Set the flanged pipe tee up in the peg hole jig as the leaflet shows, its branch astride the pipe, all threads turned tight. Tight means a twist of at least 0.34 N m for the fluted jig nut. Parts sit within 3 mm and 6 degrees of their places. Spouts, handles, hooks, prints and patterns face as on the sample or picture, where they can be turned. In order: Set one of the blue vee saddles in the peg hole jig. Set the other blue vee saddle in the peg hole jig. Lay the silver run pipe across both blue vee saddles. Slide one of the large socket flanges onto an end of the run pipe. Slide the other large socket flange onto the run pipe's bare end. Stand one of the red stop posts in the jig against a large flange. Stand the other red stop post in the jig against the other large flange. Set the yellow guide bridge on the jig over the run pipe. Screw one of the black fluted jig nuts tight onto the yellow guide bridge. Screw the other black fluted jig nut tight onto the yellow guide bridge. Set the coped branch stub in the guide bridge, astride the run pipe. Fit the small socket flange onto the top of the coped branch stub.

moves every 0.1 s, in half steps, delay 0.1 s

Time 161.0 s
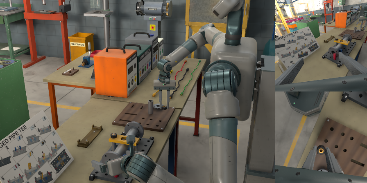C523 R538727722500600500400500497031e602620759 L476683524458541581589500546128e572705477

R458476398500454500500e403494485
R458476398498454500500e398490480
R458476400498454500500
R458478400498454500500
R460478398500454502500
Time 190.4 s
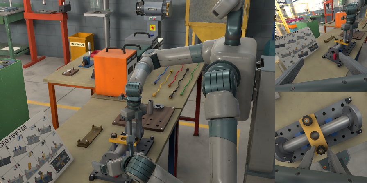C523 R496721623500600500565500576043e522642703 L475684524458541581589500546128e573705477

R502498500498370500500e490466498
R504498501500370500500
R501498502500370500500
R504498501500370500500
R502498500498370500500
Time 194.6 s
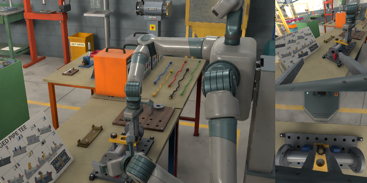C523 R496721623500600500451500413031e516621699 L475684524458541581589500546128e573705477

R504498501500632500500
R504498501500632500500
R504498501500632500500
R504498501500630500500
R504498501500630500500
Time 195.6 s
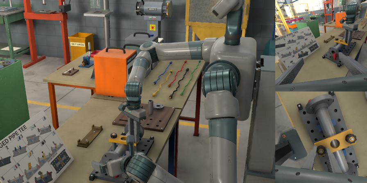C523 R496721623500600500442500582031e519632702 L475684524458541581589500546128e573705477

R504500501500630500500
R504500501500630500500
R504500501500632500500
R504500501500630500500e508530502
R504500501500618500500
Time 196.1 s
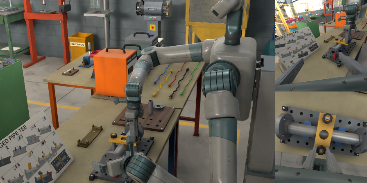C523 R496722623500600500547500588031e521640703 L475684524458541581589500546128e573705477

R504500501500600500500
R504498501500572500500
R504498501500548500500
R504498501500532500500
R504498501500526500500
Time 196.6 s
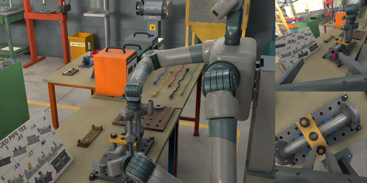C523 R496722623500600500585500553031e522644703 L475684524458541581589500546128e573705477

R504498501500518500500
hold
hold
hold
R504498501498504500512
hold
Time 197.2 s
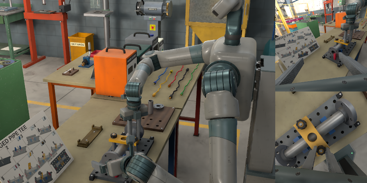C523 R496722623499600500589500546031e523645703 L475684524458541581589500546128e573705477

hold
hold
R502494500
R502484500
R503466505
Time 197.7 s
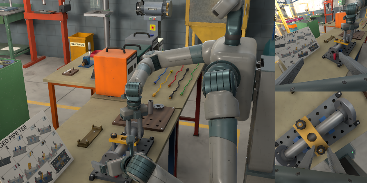C523 R496721623500600499590500544043e523645704 L475684524458541581589500546128e573705477

R508446520502498500500
R512440544501492502500
R519456578503484505500e532458565
R522478608505476505500e552464586
R526496625506474508500e568472596
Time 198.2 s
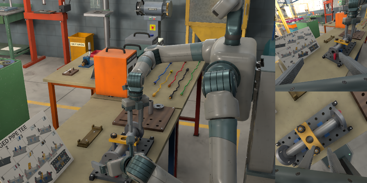C523 R498712632498600501587502550043e525638710 L475684524458541581589500546128e573705477

R527502630506472508500e578478596
R527506630506472508500e587484594
R528506628506470508500e592482589
R526506625506472508500e597478586
R528504628506472508500
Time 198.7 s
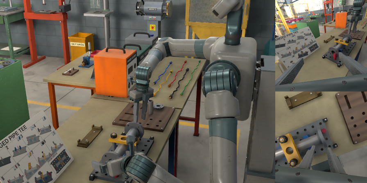C523 R504713663490599504572504569043e547632735 L475684524458541581589500546128e573705477

R526504627506472508500
R528506628506472508511
R526506627506472510500
R526506625506472510500e621480555
R526504625508472510500e619478546
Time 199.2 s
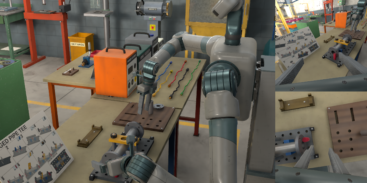C523 R508714688483598505557505582054e568629749 L475684524458541581589500546128e573705477

R526504625508472508500e618478540
R526504625506472508500e618484532
R526504625506470508500e615484525
R524504627506470510500e611484518
R524504625508472510500
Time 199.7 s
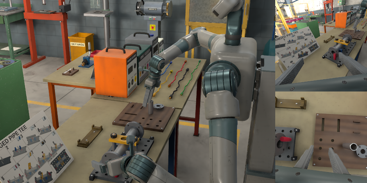C523 R513715716476597505537504593054e594625758 L476683524458541581589500546128e572705477

R526506625508472510500
R525506621506472508500
R523508612506474508500
R518512590504478507500
R513520557
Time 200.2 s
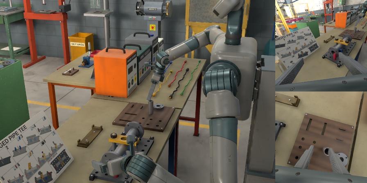C523 R519718745468595503515501599054e617623759 L476683524458541581589500546128e573705477

R508522527503494503500
hold
hold
R500500498
hold
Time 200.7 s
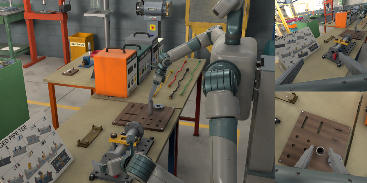C523 R519721748467594504512500599054e619623759 L475683524458541581589500546128e572705477

hold
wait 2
R501496496
hold
hold
R500498498
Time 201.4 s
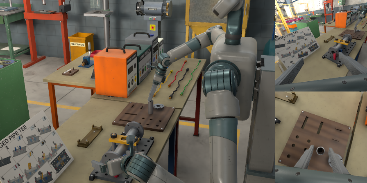C523 R519721748467594504512500599054e618623759 L476683524458541581589500546128e572705477

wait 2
R500510498500498500500
R500526500
R500546500500498500500
R502556500500498500500
R502554499e473510500
